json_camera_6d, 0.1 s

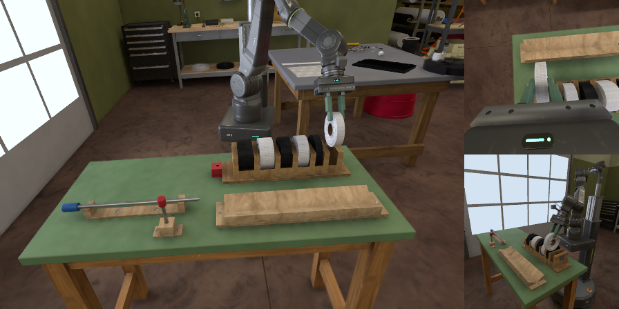R 322 -118 863, 6 100 0, -100 6 -1, 25. Base. Camera 580, -5 -86 -51
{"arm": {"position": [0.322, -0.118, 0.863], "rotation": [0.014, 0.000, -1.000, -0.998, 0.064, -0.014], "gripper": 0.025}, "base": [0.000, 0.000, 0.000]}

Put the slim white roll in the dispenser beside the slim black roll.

{"arm": {"position": [0.331, -0.128, 0.903], "rotation": [0.011, 0.011, -1.000, -0.998, 0.070, -0.011], "gripper": 0.015}, "base": [0.000, 0.000, 0.000]}
